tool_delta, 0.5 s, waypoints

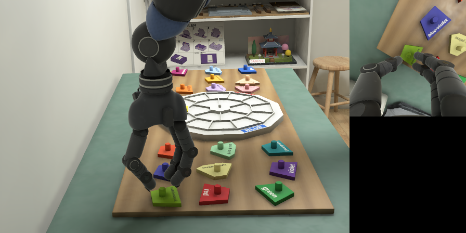R -46 443 825, 0 100 0, 88 0 47, 26, tips 0 -25 176, 15 24 178, -15 23 178. Base. Camera 510, -2 36 93, 100 4 0

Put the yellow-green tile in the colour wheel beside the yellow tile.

R500501514500500500491t500504500i500495500m500496500 B500500500
